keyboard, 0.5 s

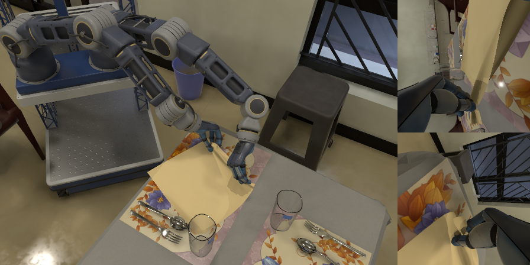R 64 915 690, 29 85 -44, 79 5 61, 0, tips 12 32 106, 18 42 105, 3 42 106, -11 42 102. L 150 873 537, 34 77 -54, 79 8 61, 0, tips 14 -34 106, 19 -43 106, 5 -37 104, -11 -38 102. Camera 937, 1 77 64, 100 -2 0

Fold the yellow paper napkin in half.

R> a4 r9 s1 thumb 2 18 -7 index -2 -8 -4 middle 1 -4 -3 ring 0 -2 0
